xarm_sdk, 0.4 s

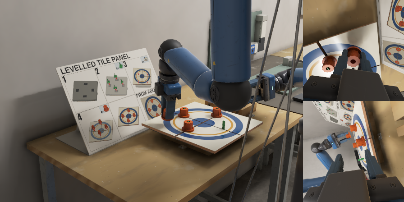R 402 -103 121, -1 98 -18, 0 -18 -98, 52. L 371 224 104, 16 -3 -99, 99 -2 16, 28. Base. Camera -712 697 579, 88 -34 -34, -36 -93 0
right.set_servo_cartesian([402.0, -103.1, 120.7, -100.6, 0.2, 0.4])
right.set_gripper_position(474)
left.set_servo_cartesian([371.4, 223.5, 104.3, 171.0, 1.6, 88.3])
left.set_gripper_position(257)
base.move(0.0, 0.0, 0.0)

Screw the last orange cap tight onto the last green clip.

right.set_servo_cartesian([402.2, -103.1, 120.6, -100.6, 0.1, 0.3])
left.set_servo_cartesian([341.1, 125.7, 103.1, 176.7, 3.7, 111.0])
left.set_gripper_position(0)
base.move(-0.1, -0.1, 0.0)
